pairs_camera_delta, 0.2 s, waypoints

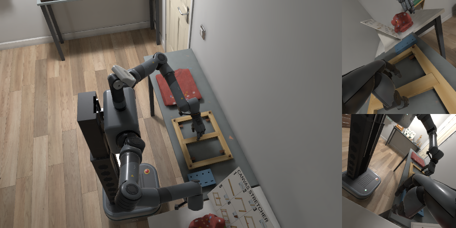R 74 445 1489, -1 60 80, -19 -78 59, 11, tips 17 27 124, 25 65 125, 6 44 75, -13 40 67. L 166 135 1799, -2 60 80, -46 -72 52, 34, tips 17 -11 123, 27 -81 125, 6 -43 75, -13 -40 67. Base. Camera 1575, 2 -61 -79

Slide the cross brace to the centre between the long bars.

R: position x=+0 y=+0 z=+0 rotation rx=-0.1 ry=-0.1 rz=+0.0 grip=-1 thumb thumb_x=+0 thumb_y=+0 thumb_z=+0 index index_x=+0 index_y=+0 index_z=+0 middle middle_x=+0 middle_y=+0 middle_z=+0 ring ring_x=+0 ring_y=+0 ring_z=+0 | L: position x=+8 y=+0 z=+4 rotation rx=-0.1 ry=+5.0 rz=+6.9 grip=+1 thumb thumb_x=+0 thumb_y=-1 thumb_z=+0 index index_x=+0 index_y=-1 index_z=+0 middle middle_x=+0 middle_y=+0 middle_z=+0 ring ring_x=+0 ring_y=+0 ring_z=+0 | base forward=+0 left=+0 turn_left=+0.0
